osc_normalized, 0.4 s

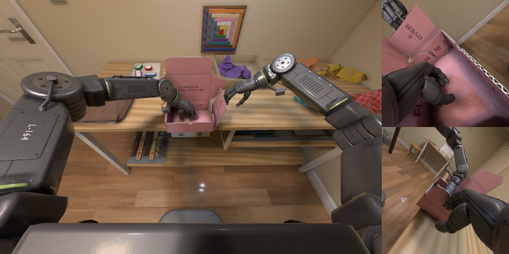R 548 -185 923, 0 23 -97, 1 97 23, 39, tips 13 18 104, 17 69 106, 4 70 105, -10 74 103, -22 74 92. L 553 21 816, 0 4 -100, -11 99 4, 26, tips 12 -20 104, 18 -58 105, 4 -59 105, -10 -59 102, -23 -61 91. Base. Head 0 52. Camera 127 -1 1294, 62 0 -79, 0 -100 0

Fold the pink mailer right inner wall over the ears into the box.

[-0.005, 0.369, -0.019, 0.003, 0.000, 0.028, -0.40, -0.003, -0.070, 0.006, 0.006, 0.036, -0.002, 0.000, 0.032, 0.000, 0.000, 0.000, 0.000, 0.000, 0.000, 0.000, 0.000, 0.000, 0.000, 0.000, 0.000, 0.000, 0.29, 0.000, 0.000, 0.000, 0.001, -0.007, 0.001, 0.000, 0.000, 0.000, 0.000, 0.000, 0.000, 0.000, 0.000, 0.000, 0.000, 0.000, 0.000, 0.000, 0.000]
